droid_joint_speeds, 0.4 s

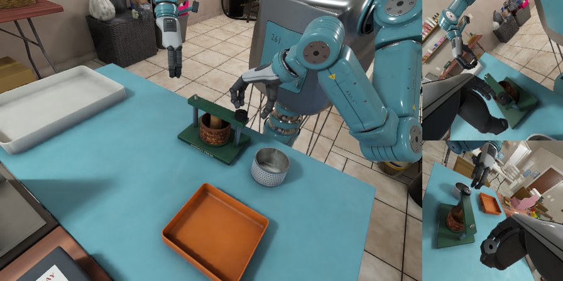R joints 117 47 -109 111 98 -43 -1, 500 -117 198, 0 -1 -100, 46 89 -1, 29, tips 15 24 124, 22 68 125, 4 68 125. L joints 50 35 -24 124 78 -97 -17, 426 140 188, 0 0 -100, -23 97 0, 56, tips 15 -12 124, 21 -82 125, 4 -84 125. Torso joints 229. Base. Camera 806 447 517, -46 -56 -69, -80 59 6

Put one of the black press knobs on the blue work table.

[-0.08, 0.13, -0.01, 0.36, -1.42, -0.59, 2.42, 0.85, 0.000, 0.000, 0.000, 0.000, 0.000, 0.000, 0.000, 0.000, 0.000, 0.10, -0.21, -0.23, -0.23, 0.08, -0.06, -0.43, 0.59, 0.000, -0.018, -0.001, 0.000, 0.015, -0.001, 0.000, 0.012, -0.001, 0.001, 0.000, 0.000, 0.000]
